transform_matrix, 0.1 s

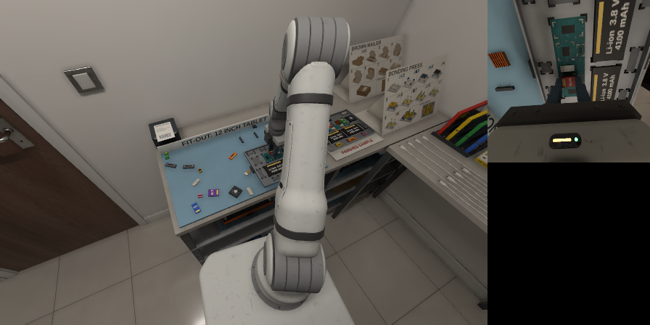R 520 -171 36, 0 0 -100, -99 -13 0, 25. Base. Head -17 52. Camera -4 128 697, 59 -18 -78, -29 -96 0
matrix: 0.130 -0.991 -0.001 0.520 -0.991 -0.130 0.000 -0.171 0.000 0.001 -1.000 0.036; gripper: 0.025
base: 0.000 0.000 0.000
head: -0.299 0.899

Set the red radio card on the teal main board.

matrix: 0.131 -0.991 0.000 0.521 -0.991 -0.131 0.000 -0.171 0.000 0.000 -1.000 0.032; gripper: 0.019
